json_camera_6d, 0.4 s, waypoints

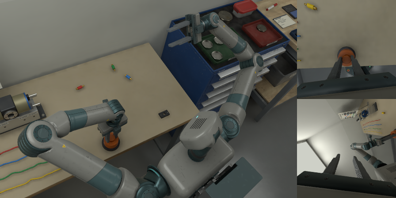R 97 -262 1206, -76 41 -50, 17 87 46, 54. L -180 187 1367, -15 55 82, 80 -42 43, 35. Camera 1316, 15 -55 -82
{"right": {"position": [0.097, -0.262, 1.206], "rotation": [-0.628, -0.265, 0.732, 0.166, 0.873, 0.458], "gripper": 0.054}, "left": {"position": [-0.180, 0.187, 1.367], "rotation": [-0.584, -0.722, 0.370, 0.797, -0.424, 0.431], "gripper": 0.035}}

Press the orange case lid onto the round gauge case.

{"right": {"position": [0.096, -0.263, 1.207], "rotation": [-0.627, -0.264, 0.733, 0.167, 0.873, 0.458], "gripper": 0.054}, "left": {"position": [-0.181, 0.191, 1.373], "rotation": [-0.586, -0.720, 0.373, 0.796, -0.424, 0.431], "gripper": 0.025}}
